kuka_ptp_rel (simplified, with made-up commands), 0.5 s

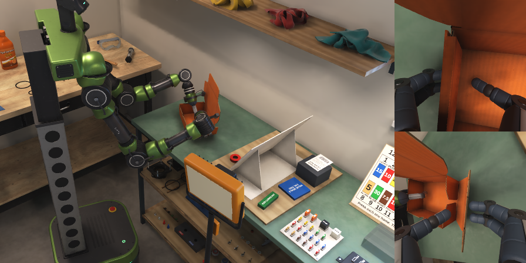R joints 14 17 104 73 -96 99, 611 -168 106, 38 45 -81, 2 -88 -48, 29, tips 0 -24 129, 12 23 131, -12 22 131. L joints -6 30 80 35 -97 89, 680 111 8, 26 6 -96, -15 -98 -11, 36, tips 0 27 130, 12 -26 130, -12 -26 131. Torso joints 595. Base. Camera -150 -1681 1315, 35 73 -59, 92 -40 5

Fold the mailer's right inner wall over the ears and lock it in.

R: PTP_REL {A1 2.78, A2 1.42, A3 -1.63, A4 3.34, A5 -1.82, A6 -0.92}
R: GRIP(29.8)
L: PTP_REL {A1 -0.02, A2 -0.02, A3 0.07, A4 -0.01, A5 -0.03, A6 0.02}
L: GRIP(43.3)
L: SET_thumb({thumb_x 0.0, thumb_y -1.0, thumb_z -1.5})
